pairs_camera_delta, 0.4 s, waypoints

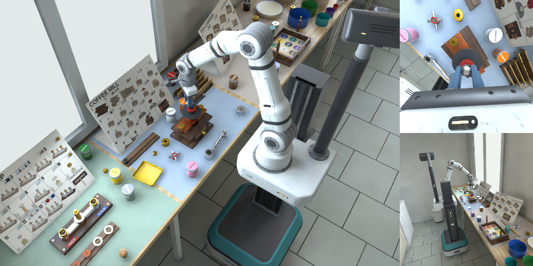R -52 -142 1628, 0 62 78, -41 -71 57, 21. Base. Camera 1410, 0 -62 -78

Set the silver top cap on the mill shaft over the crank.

position x=+9 y=-3 z=+3 rotation rx=+0.0 ry=+0.0 rz=+0.1 grip=-21 | base forward=+0 left=+0 turn_left=+0.0
